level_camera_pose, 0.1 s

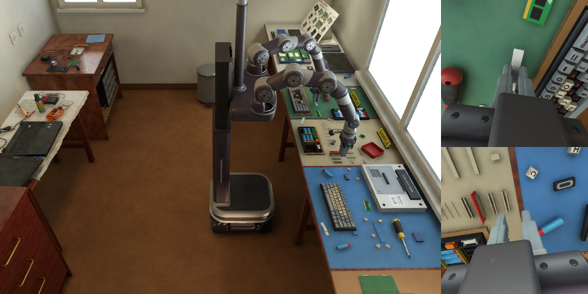R 684 1338 1473, 0 100 1, 2 1 -100, 24. L 662 1398 2069, -1 100 0, -99 -1 -16, 11. Base. Camera 1435, 0 66 75, 100 0 0
R671835618500600501502501400024 L666849767499600500401499484011 B500500500

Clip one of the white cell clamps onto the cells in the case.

L664838763499600500402499478000
